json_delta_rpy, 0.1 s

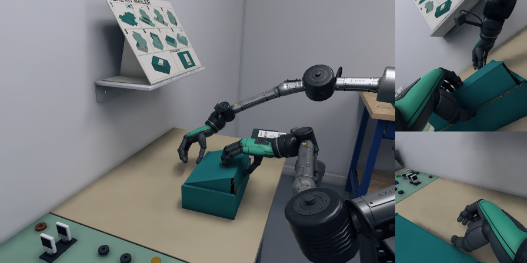R 690 -39 71, -15 61 -78, 97 25 1, 33, tips 16 21 125, 20 69 126, 4 69 125, -13 70 122, -27 72 109. L 512 3 109, 50 6 -87, -86 -7 -50, 57, tips 16 -11 124, 20 -83 126, 4 -84 126, -13 -82 122, -27 -84 109. Base. Camera 301 741 521, 39 -84 -37, -90 -43 1

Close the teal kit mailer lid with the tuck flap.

{"right": {"grip": 0.33}, "left": {"position": {"x": -1.3, "y": -1.1, "z": 0.4}, "rotation": {"roll": -0.4, "pitch": 4.2, "yaw": -0.3}, "grip": 0.51, "index": {"index_x": 0.1, "index_y": 1.5, "index_z": -0.9}}}
